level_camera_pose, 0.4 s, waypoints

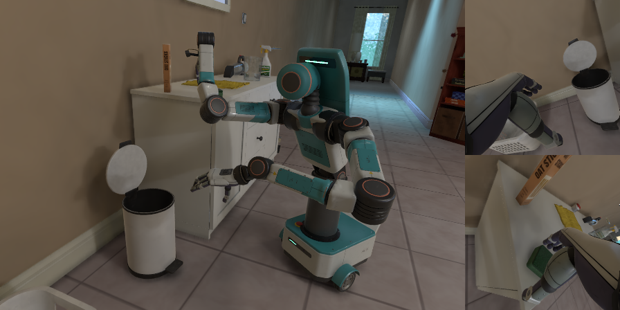R -138 185 1481, 14 99 3, -33 2 94, 93, tips 15 -10 122, 22 103 119, 4 105 123, -13 106 119, -28 101 99. L -54 484 921, -36 90 25, 91 39 -10, 93, tips 15 10 122, 21 -103 119, 4 -105 123, -13 -106 119, -28 -102 98. Camera 1080, 2 35 94, 100 -5 0
R465546620514599503467502594093t500500500i500500500m500500500r500500500l500500500 L487621480464590525591539490093t500500500i500500500m500500500r500500500l500500500

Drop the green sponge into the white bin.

R474547633514599505467500594093
